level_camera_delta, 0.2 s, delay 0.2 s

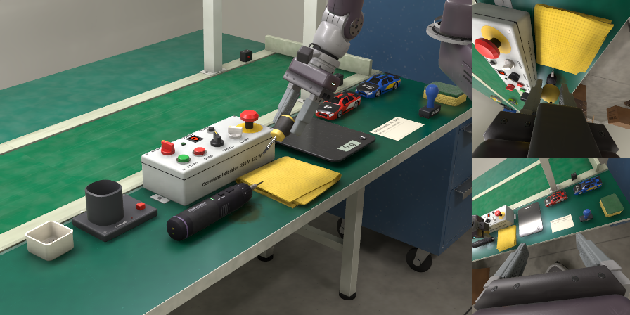R 518 426 1543, -58 73 35, 67 20 71, 94. L 105 577 1372, -45 86 -26, 69 15 -70, 36. Camera 1459, 0 43 90, 100 0 0

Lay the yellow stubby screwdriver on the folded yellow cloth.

R500500500500500500500 L534549521478551509490
